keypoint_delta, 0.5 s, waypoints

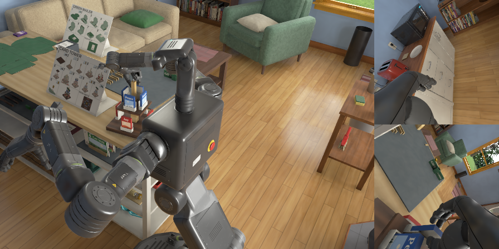R -212 964 1589, 35 93 -11, 36 -3 93, 22, tips 15 27 125, 24 65 126, 7 65 126, -10 41 60, -21 40 54. L -435 768 763, 0 100 0, 100 0 -4, 96, tips 15 12 123, 21 -106 124, 4 -106 125, -13 -107 122, -28 -104 102. Base. Camera 1183, 4 60 80, 100 -7 0

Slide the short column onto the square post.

R491466503498499496501499504t500501500i500500500m500500500r500499504l500500504 L500500500 B500500500
